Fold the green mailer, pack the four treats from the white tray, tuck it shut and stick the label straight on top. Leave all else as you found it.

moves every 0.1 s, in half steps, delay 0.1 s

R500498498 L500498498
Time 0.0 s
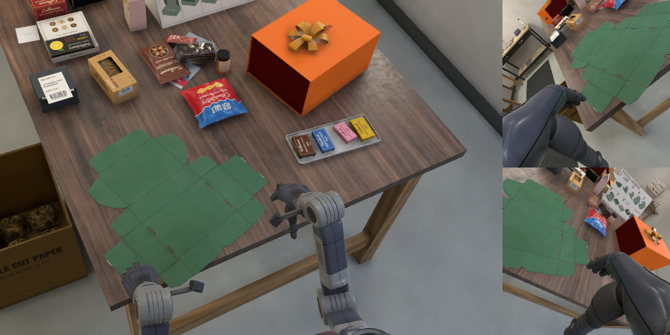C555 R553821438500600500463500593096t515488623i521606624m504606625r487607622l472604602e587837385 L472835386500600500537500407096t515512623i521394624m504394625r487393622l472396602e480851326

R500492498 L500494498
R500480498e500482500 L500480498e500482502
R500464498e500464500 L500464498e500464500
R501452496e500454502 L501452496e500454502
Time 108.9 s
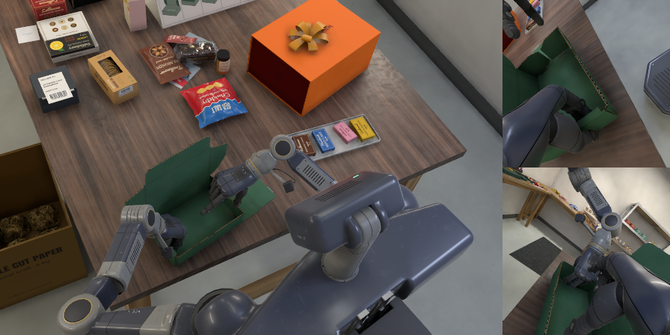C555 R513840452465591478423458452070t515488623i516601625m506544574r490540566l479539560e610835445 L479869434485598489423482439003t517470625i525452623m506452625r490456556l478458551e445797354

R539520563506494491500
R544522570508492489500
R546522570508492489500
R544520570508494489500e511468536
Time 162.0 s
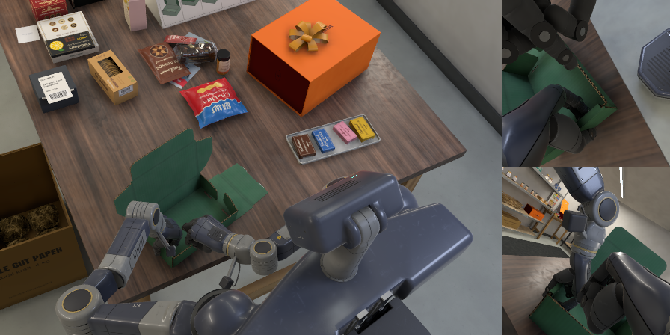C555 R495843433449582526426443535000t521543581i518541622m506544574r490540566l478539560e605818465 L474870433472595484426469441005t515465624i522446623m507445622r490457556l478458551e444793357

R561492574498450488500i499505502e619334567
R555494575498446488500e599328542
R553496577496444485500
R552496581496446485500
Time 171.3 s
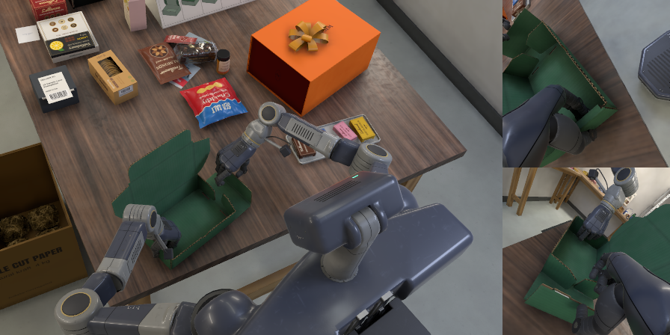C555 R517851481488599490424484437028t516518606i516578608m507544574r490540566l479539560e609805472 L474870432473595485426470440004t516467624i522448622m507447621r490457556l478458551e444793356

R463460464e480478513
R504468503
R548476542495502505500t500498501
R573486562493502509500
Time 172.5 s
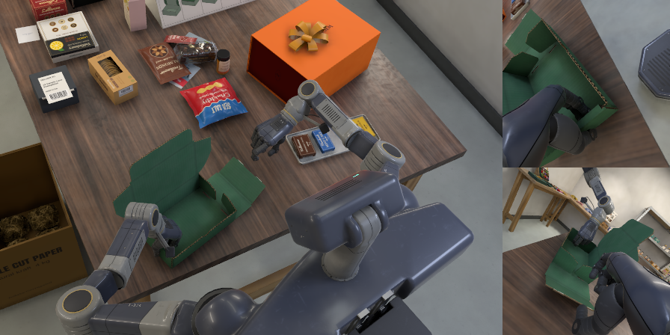C555 R543847500471593475430462440030t516516607i516578608m507544574r490540566l479539560e617804470 L474870433473595485426469440004t516467624i522448622m507447621r490457556l478458551e444793357

hold
hold
Rt501498504i500503506m499500505
Rt502490513i502513515m498503524
Rt501480516i505522516m498525544
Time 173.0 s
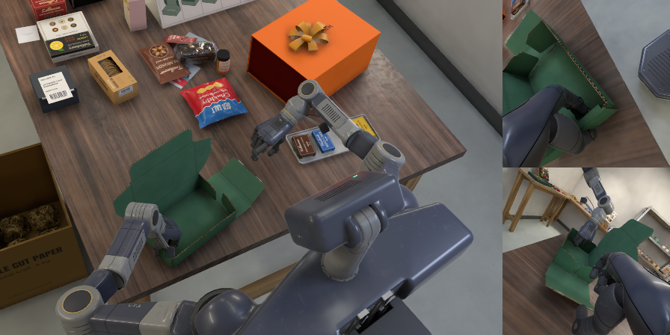C555 R542847500472593475429462440032t516515610i516581612m506543578r490540566l479539560e617804470 L474870433473595485426470440004t516467624i522448622m507447621r490457556l478458551e444793357

Rt499476511i507521509m500551544
Rt501482503i504511502m501558525
Rt499492500i503504500m501534506
Rt498497499m501517499
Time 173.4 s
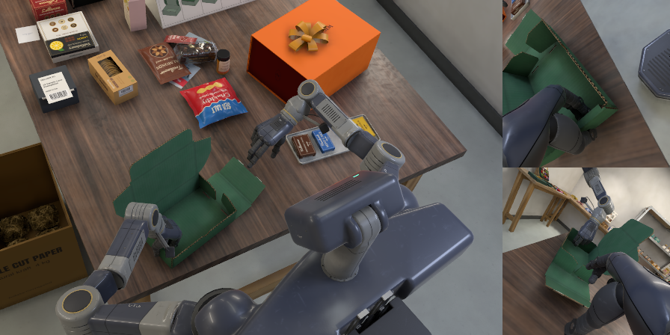C555 R542847500472593475429463440096t517490624i522605625m506597627r490540566l479539560e617804470 L474870433473595485426470440004t516467624i522448622m507447621r490457556l478458551e444793357

hold
Rt499505501i501495501m500495500
Rt500514502i501489501m500489500 L505516497
Rt500514501i500490500m500489500
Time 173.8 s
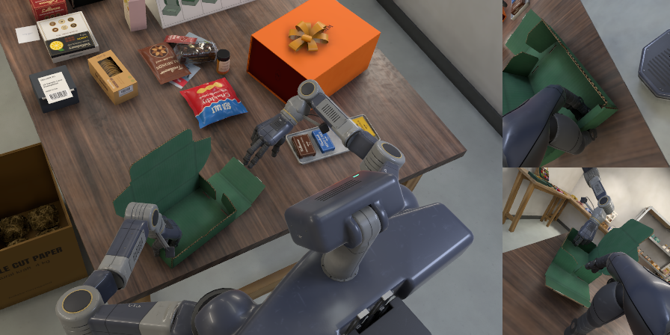C555 R542847500472593475429463440094t515491624i523599626m506601626r490540566l479539560e617804470 L474870433473595485426470440004t516467624i522448622m507447621r490457556l478458551e444793357

Rt500510500m500489500 L505518497
R502508502t500506500i500494499m500488500
R510532512500498502500t500509500i500490500m500488500
R517556519497498504500t500511500i500489500m500488500
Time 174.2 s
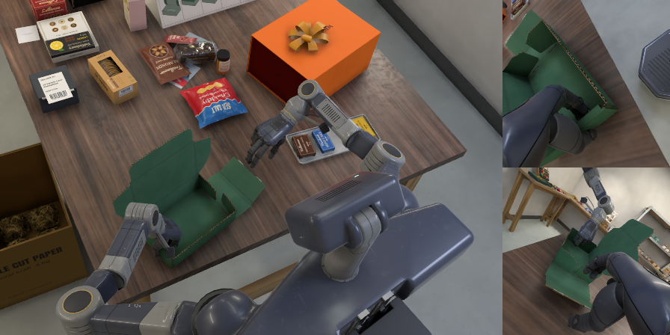C555 R543848500472593475429463440070t515504625i523590626m506588626r490540566l479539560e617804470 L474870433473595485426470440004t516467624i522448622m507447621r490457556l478458551e444793357

R521566522t500509500i500489500m500488500
R517566519498500502500t500509500i500489500m500495500
R509568509t500508500i500495500m500495500
R493560495500500502500t500503500i500496500m500498500
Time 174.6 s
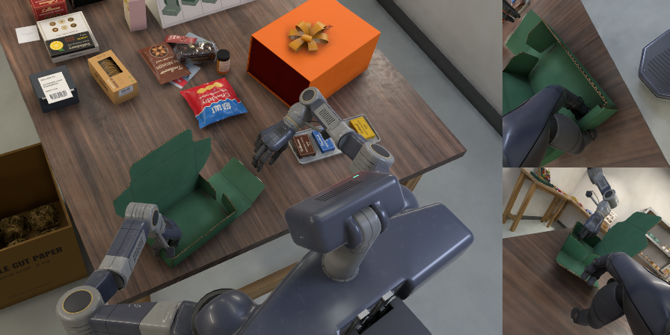C555 R547863504470591473431460440042t515517625i523574626m506574626r490540566l479539560e606807471 L474870433473595485426470440004t516467624i522448622m507447621r490457556l478458551e444793357

R474526474497500504500m500499500
R458490461495500505500t500505499i500495499m500497499r500500499l500500499e522518487
R456468457495500505500t500501500i500499500m501500500r499500500l501500500e532514489
R458452459495500505500i500501500r500500501e530510489
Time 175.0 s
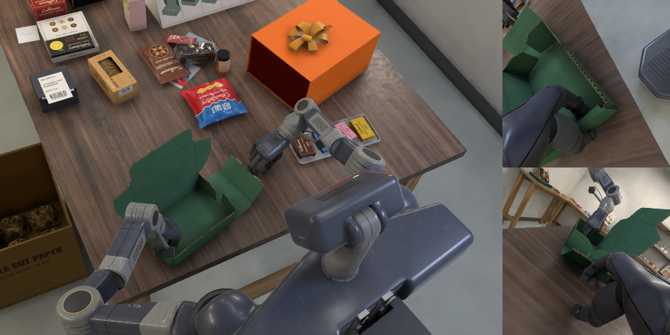C555 R540866498467590471432456441034t515522624i523570625m506571625r490540566l479539559e608811469 L474871433473595485426470440004t516467624i522448622m507447621r490457556l478458551e444793357

R460446461495500505500t500499500m500502500r500500501l500500501e524508492
R461448464495500507500e515508492
R460454461493500509500e506510491
R456464459488500514500e496516489
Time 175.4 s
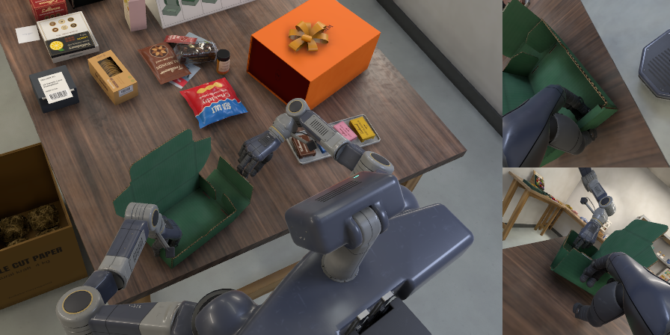C555 R531855490463587468434451443035t515522624i523572626m506571625r490540566l479539560e612813467 L474871433473595485426470440004t516467624i522448622m507447621r490457556l478458551e444793357

R453486454482500522500e482528485
R449504453478500525500m500503501e471536479
R449518451478500523500m500501501e465538476
R451522454483500518500e469532477
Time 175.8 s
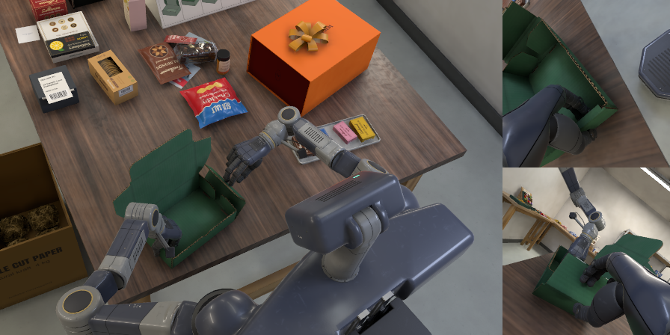C555 R520852480451575456443434450036t515522624i523572625m506573625r490540566l478539560e607819463 L474871433473595485426470440004t516467624i522448622m507447621r490457556l478458551e444793357

R461518464m500499500
R475512478505502497500
R486506488517502480500m500497499
R489504490527500468500
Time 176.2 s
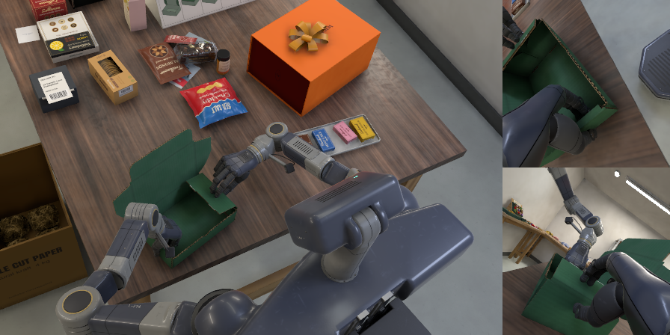C555 R513855473449573455445432452036t515522624i523572626m506574626r490540566l478539560e606822461 L474871433473595485426470440004t516467624i522448622m507447621r490457556l478458551e444793357

R491506493532500466500
R493508493530500466500m500498500e510464526
R493510493530500466500e501458531
R493514493530500466500m500500501e493456531
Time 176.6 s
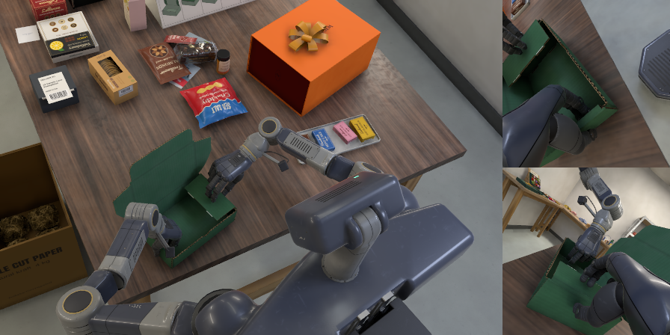C555 R512856472470592473431460440035t515522624i523572626m506571624r490540566l478539560e608814467 L474870433473595485426470440004t516467624i522448622m507447621r490457556l478458551e444793357

R495514495527500468500
R496512497522500473500
R498508498512500486500
R500504500
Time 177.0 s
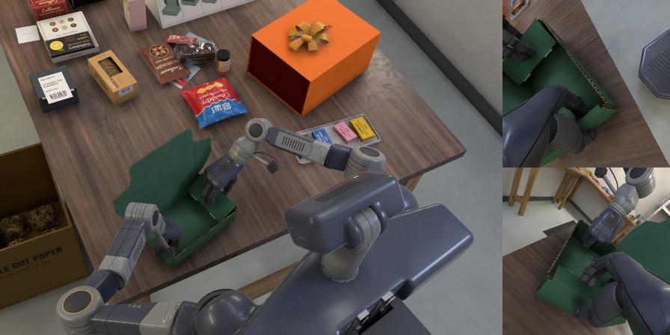C555 R511859471490599491425487435036t515521624i523572626m506572625r490540566l478539560e605807471 L474871433473595485426470440004t516467624i522448622m507447621r490457556l478458551e444793357

hold
Rm500500501
R500502500503500496500
R500512498512500486500
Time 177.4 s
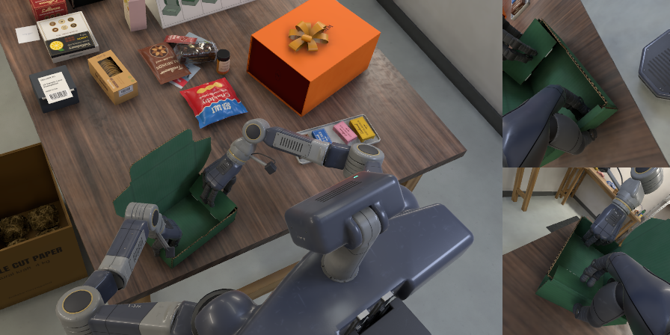C555 R511859471491599492425488435036t515521624i523572626m506572626r490540566l478539560e605807471 L474871433473595485426470440004t516467624i522448622m507447621r490457556l478458551e444793357

R500520498522500475500
R502522502522500475500
R505520507517500480500m500499499
Re487484508
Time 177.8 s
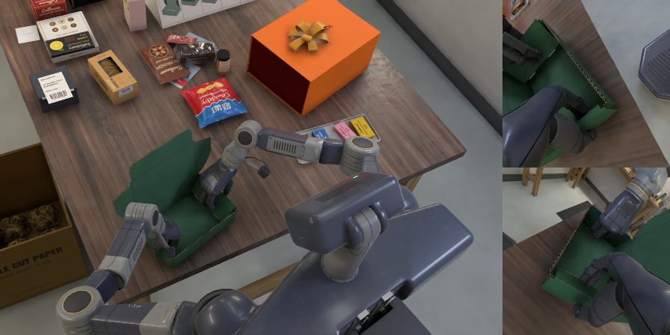C555 R512863472507600506425509435036t515521624i523572626m506572626r490540566l478539560e600802474 L474871433473595485426470440004t516467624i522448622m507447621r490457556l478458551e444793357

hold
hold
R506504503t500501500i500499500m499499500
R507508505503500505500t500505500
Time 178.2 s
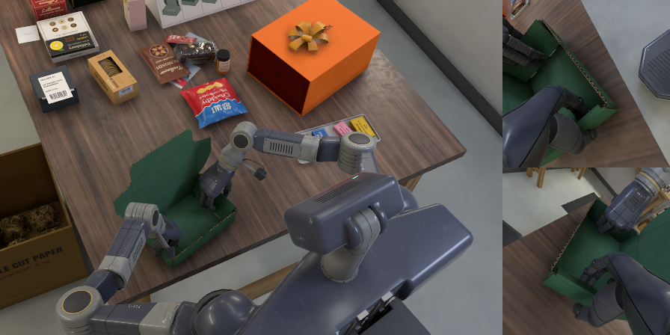C555 R512863472509599508425512435037t515521624i523573626m506573625r490540566l478539560e600801475 L474870433473595485426470440004t516467624i522448622m507447621r490457556l478458551e444794357

R507510505504498511500m500499500
R509512506506498513500t500505500m500499500
R511512508506500513500t500504500
R511512508503500509500t500504500
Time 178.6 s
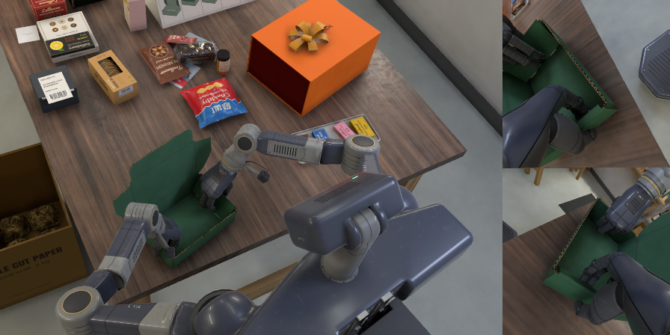C555 R512864472501599512425509434031t515527624i524573626m506573625r490541566l478539560e604803473 L474870433473595485426470440004t516467624i522448622m507447621r490457556l478458551e444794357

Rt500504500r500499500
Rt500504500
Rt500499500
Rt500506498i500495499m500496499r500499499l500500499
Rr500499498l500500498
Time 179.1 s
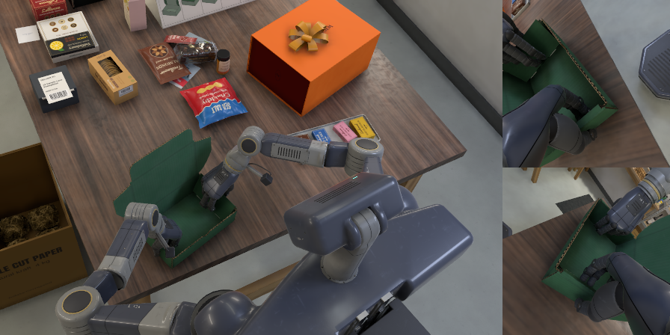C555 R512864472498599513426507434029t515529625i524573626m506573625r490541566l478539560e605804473 L474870433473595485426470440004t516467624i522448622m507447621r490457556l478458551e444794357

hold
Rt501506498r500499498l501500498
R509508507500502500500t501508498i499495499m500496499
R509506506507502497500t501509498r500499498l501501498
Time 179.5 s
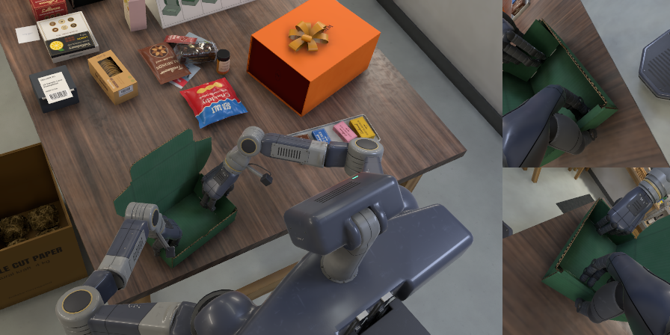C555 R512865472499599513426508434026t515530624i524572625m506572625r490542565l479539558e605804473 L474870433473595485426470440004t516467624i522448622m507447621r490457556l478458551e444794357

R507506505515502492500
R506506503520500491500t501510497i499494499m500495499
R504504503519500493500t501510497i499493499m500494498r500500498l500500499
R504502503513500496500t501510497m500493498r500500498
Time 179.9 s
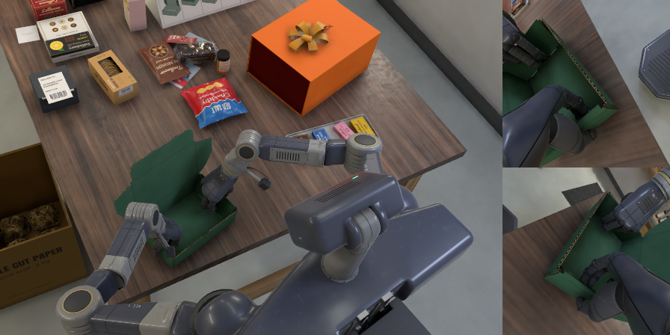C555 R512865473505597526426521436023t515533623i523571625m506572625r490541563l479540556e603800475 L474870433473595485426470440004t516467624i522448622m507447621r490457556l478458551e444794357

Rt501510497i499492499
R503502505t502511496m500493498
Rt502513496i499491498m499492498r500500499l500500499
Rt502514496i499490498m499491498
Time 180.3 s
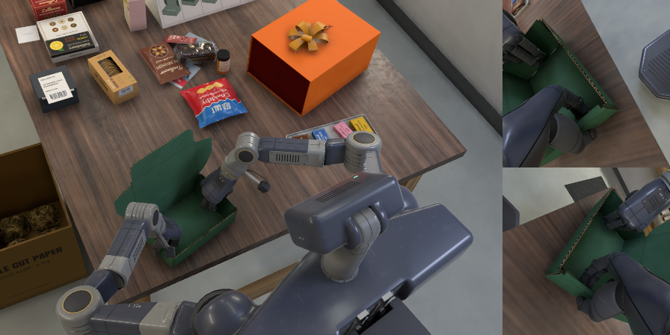C555 R513865473505596528427522436021t515535623i523570625m506570625r490541561l478540555e603800475 L474870433473595485426470440004t516467624i522448622m507447621r490457556l478458551e444794357

Rt502514495r500500499
Rt502516495i499489498m500490497r500500499
Rt502517493i499488497m500489496
Rt503518493l501501499
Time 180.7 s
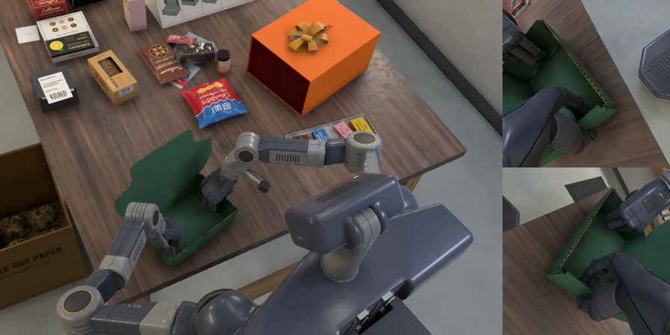C555 R513865473505596528427522436019t515535623i524569625m506569625r490541560l478540555e603800475 L474870433473595485426470440004t516467624i522448622m507447621r490457556l478458551e444794357

Rt503519493i499487497m500488496r500501499
Rt503520493
Rt503521492i498486497m499488496r500500499
Rt503522491i498485496m499487495r500500499
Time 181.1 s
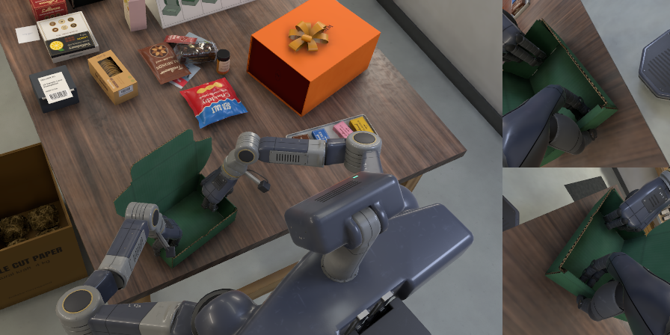C555 R513865473505596528427522436017t516536623i524568625m507568625r490542560l479541554e603800475 L474870433473595485426470440004t516467624i522448622m507447621r490457556l478458551e444794357

Rt503523490i498484495m499486495
R500502502498500498500t503524490i498484495r500500499l500500499
R500504502494502497500t503526489i498484495m499486495
R500508502493502495500
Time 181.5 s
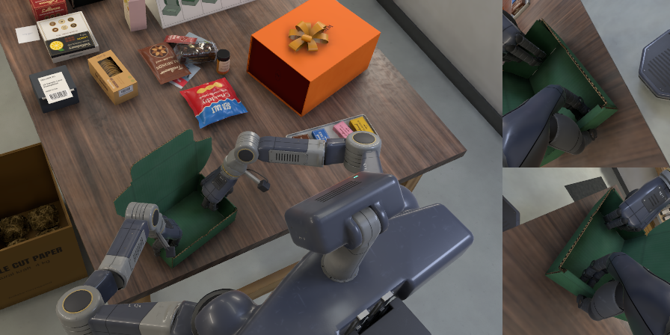C555 R513865473506596526426522436015t515537623i524567625m506567625r490542559l478541553e603800475 L474870433473595485426470440004t516467624i522448622m507447621r490457556l478458551e444794357

R500510500493502495500t504528487i497484495m500485494r500501499
R500510500494502497500
R500510500t504529486i498484495
R500510500498500498500t504530485i498484494m499486494r500500499l500501499e494496501
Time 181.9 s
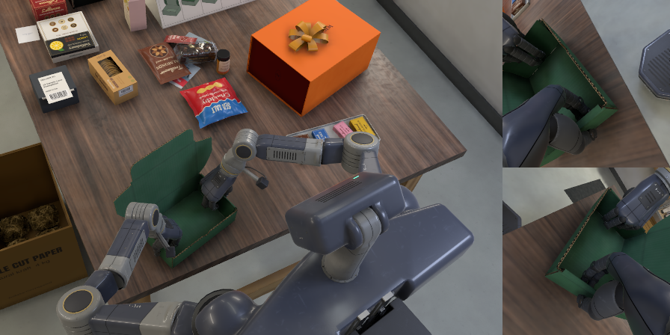C555 R513865473508597522426521436013t515537623i523564625m507565624r490543558l478541553e601800475 L474870433473595485426470440004t516467624i522448622m507447621r490457556l478458551e444794357

Rt505531484
Rt505532483i498484494m499485493
hold
Rt505533483i498483494
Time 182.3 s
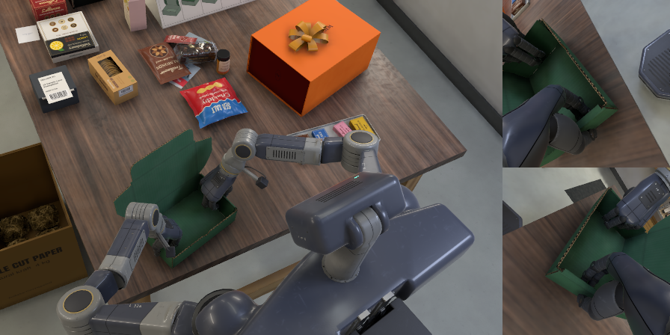C555 R513866473509597522426521436011t515538623i524564625m506565624r490543557l478542552e601799475 L474870433473595485426470440004t516467624i522448622m507447621r490457556l478458551e444793357

Rt505534481m499484492
hold
Rt504529486i498486495m499487494r500500499l500500499
Rt503521491i499490496m500491496
